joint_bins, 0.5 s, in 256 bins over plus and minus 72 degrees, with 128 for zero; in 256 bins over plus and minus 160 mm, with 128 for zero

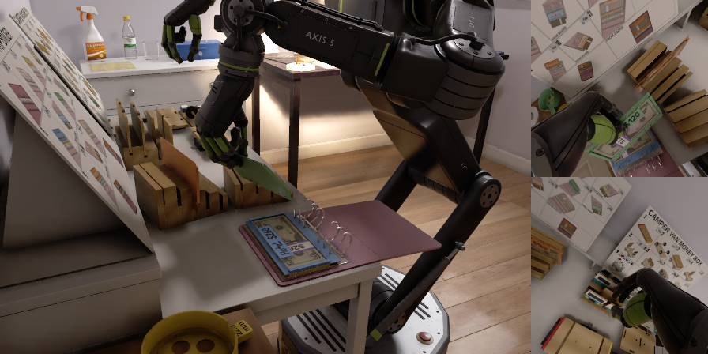R joints 110 57 -100 127 -113 79 -104, 448 -200 248, 0 0 -100, 100 -6 0, 12, tips 15 34 124, 23 60 126, 6 61 125, -10 40 66, -21 39 59. L joints 67 45 -57 94 71 -96 38, 493 227 157, -44 -4 -90, -90 8 44, 0, tips 17 -42 124, 21 -59 127, 4 -55 126, -10 -40 66, -22 -39 59. Torso joints 383. Base. Camera 752 850 418, -40 -82 -41, -90 44 0

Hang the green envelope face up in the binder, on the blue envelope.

128 128 128 128 128 128 128 31 128 128 128 128 128 128 128 128 128 128 128 128 128 128 128 132 116 123 82 141 113 94 0 128 128 128 128 128 128 128 128 128 128 128 128 128 128 128 128 128 128 128
